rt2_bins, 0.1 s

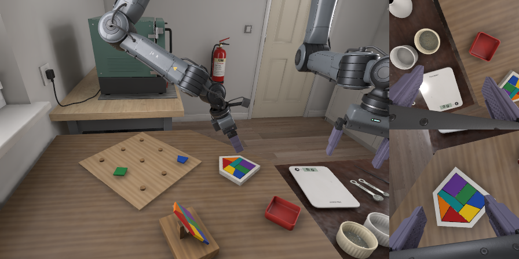R 208 9 128, -10 46 -88, 98 21 0, 93. L 418 278 240, 3 -6 -100, -31 -95 5, 94. Base. Camera 920 -83 555, -87 -7 -48, -10 99 4

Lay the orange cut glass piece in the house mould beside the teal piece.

1 128 128 128 128 128 128 1 128 128 128 128 128 128 0 128 128 128
